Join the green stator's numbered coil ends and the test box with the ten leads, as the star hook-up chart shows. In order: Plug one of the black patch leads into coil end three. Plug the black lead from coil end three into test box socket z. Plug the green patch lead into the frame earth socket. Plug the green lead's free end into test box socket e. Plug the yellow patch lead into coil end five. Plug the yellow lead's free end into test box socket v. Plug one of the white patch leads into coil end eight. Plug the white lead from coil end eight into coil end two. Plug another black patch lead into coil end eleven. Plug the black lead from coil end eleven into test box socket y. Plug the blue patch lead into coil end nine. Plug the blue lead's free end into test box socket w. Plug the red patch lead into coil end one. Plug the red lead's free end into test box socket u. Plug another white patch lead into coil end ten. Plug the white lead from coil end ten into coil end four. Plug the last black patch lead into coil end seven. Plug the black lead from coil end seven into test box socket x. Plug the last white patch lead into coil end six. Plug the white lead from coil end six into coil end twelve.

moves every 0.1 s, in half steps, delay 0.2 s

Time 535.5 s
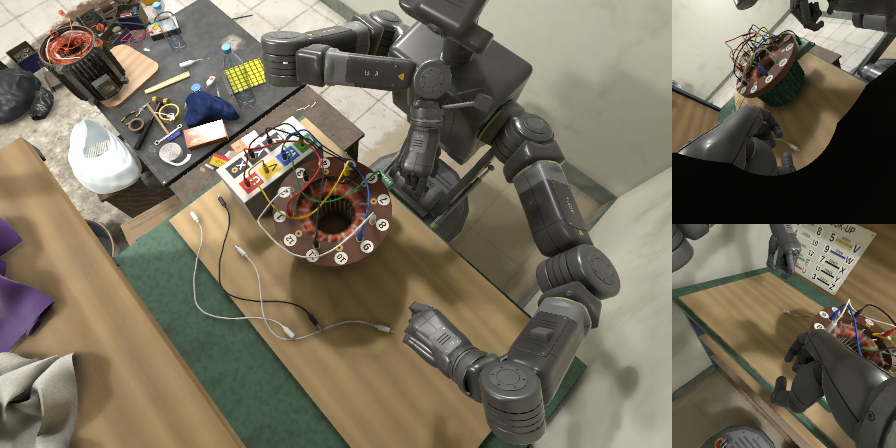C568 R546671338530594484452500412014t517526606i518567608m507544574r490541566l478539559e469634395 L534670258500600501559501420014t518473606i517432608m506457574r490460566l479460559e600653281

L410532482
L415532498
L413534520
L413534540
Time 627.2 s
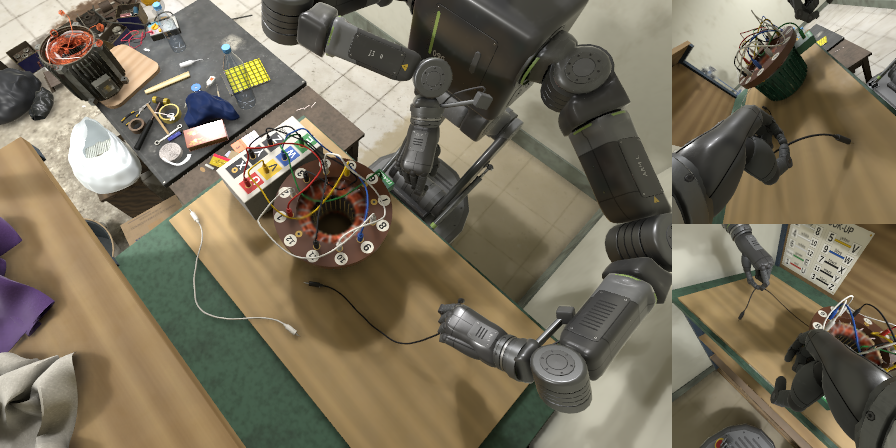C568 R545671338530594483452500412014t518526607i517568608m506543574r490540566l478539560e472613403 L552680262486599507577515438000t518460607i519448608m507455563r490457556l478458551e629644292

L536404505510468512500
L529402535508472511500
L519404558507478508500
L511410574505482507500
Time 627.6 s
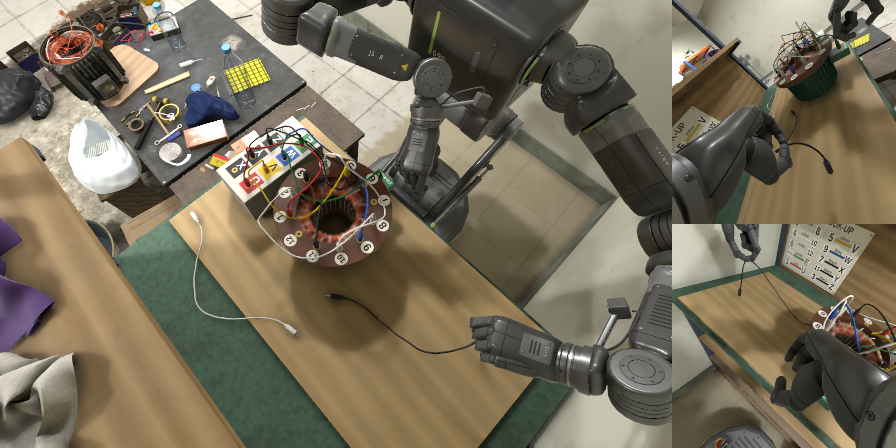C568 R546671338530594483452500412014t518526607i517568608m506543574r490540566l478539560e472613403 L560662258475596509588526459000t518460607i519448608m507455563r490457556l478458551e640638295

L506414580503484506500
L502424587504486505500
L499432592504490505500
L494442601504492505500
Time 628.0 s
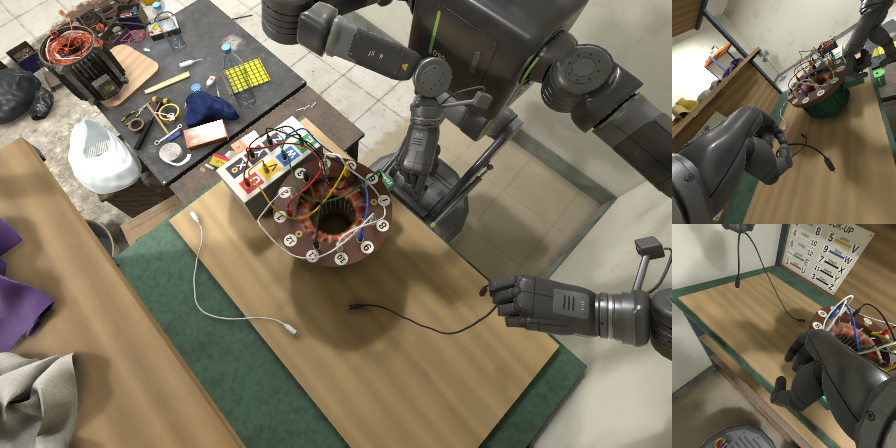C568 R545671338530594483452500412014t518526607i517568608m506543574r490540566l478539560e472613403 L562643275469595508591532473000t518460607i519448608m507455563r490457556l478458551e657629304

L490452605503494504500
L485464607
L481472610e514496512
L480476611e504500505
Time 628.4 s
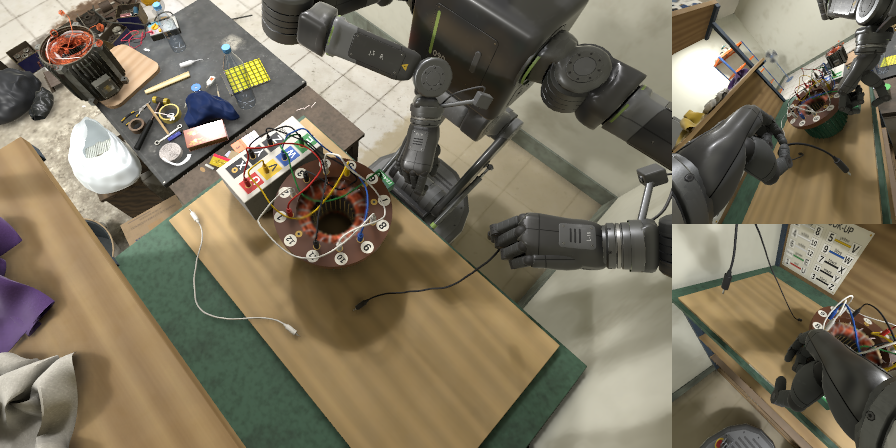C568 R546671338530594483452500412014t518526607i517568608m506543574r490540566l478539560e472613403 L560633293467594508591534478000t518460607i519448608m507455563r490457556l478458551e662625309

L479478613e496504495
L478474606
L480470594
L488458561
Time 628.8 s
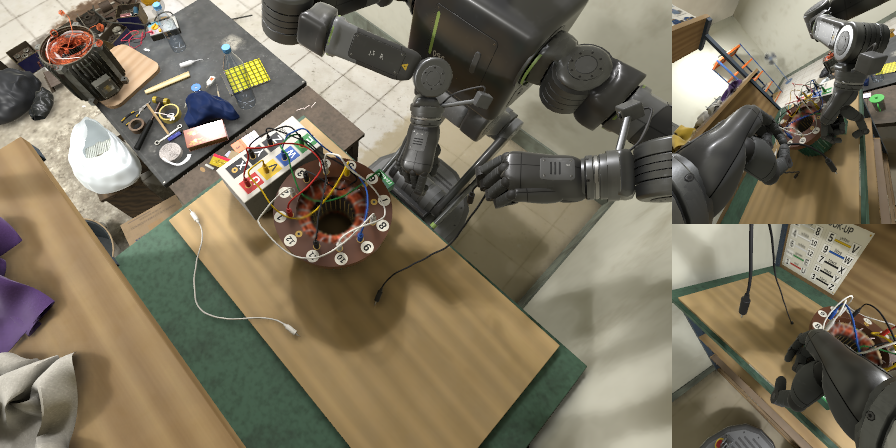C568 R546671338530594483452500412014t518526607i517568608m506543574r490540566l478539560e472613403 L557629316467594508591534478000t518460607i519448608m507455563r490457556l478458551e664625310

L494450533
L495448513
L497456505
L499462502
